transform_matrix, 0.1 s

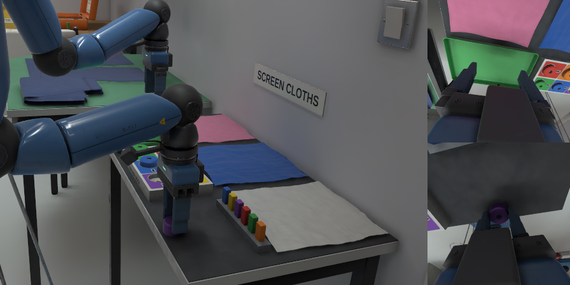R 386 -134 27, 0 0 -100, 2 -100 0, 42. L 492 407 130, 0 0 -100, 0 -100 0, 94. Base. Camera 127 -882 472, 38 86 -34, 92 -38 7
right matrix: 1.000 0.017 -0.004 0.386 0.017 -1.000 0.000 -0.134 -0.004 0.000 -1.000 0.027; gripper: 0.042
left matrix: 1.000 0.000 -0.001 0.492 0.000 -1.000 0.000 0.407 -0.001 0.000 -1.000 0.130; gripper: 0.094
base: 0.000 0.000 0.000

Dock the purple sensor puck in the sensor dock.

right matrix: 1.000 0.017 -0.002 0.386 0.017 -1.000 0.001 -0.134 -0.002 -0.001 -1.000 0.049; gripper: 0.032
